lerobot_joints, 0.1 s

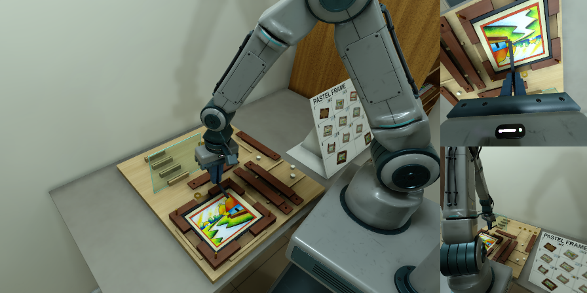R joints -29 30 -5 123 4 27 40, 440 166 135, 0 -1 -100, 34 94 -1, 6. Torso joints 592. Base. Camera 61 612 731, 49 -60 -63, -75 -66 4
{"j1.pos": -28.7, "j2.pos": 30.0, "j3.pos": -5.4, "j4.pos": 123.0, "j5.pos": 4.2, "j6.pos": 27.3, "j7.pos": 40.3, "grip.pos": 5, "t1.pos": 591.7, "forward.pos": 0.0, "left.pos": 0.0, "turn_left.pos": 0.0}

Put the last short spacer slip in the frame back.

{"j1.pos": -26.5, "j2.pos": 31.9, "j3.pos": -3.9, "j4.pos": 132.5, "j5.pos": 6.2, "j6.pos": 15.6, "j7.pos": 39.5, "grip.pos": 0, "t1.pos": 591.7, "forward.pos": 0.0, "left.pos": 0.0, "turn_left.pos": 0.0}
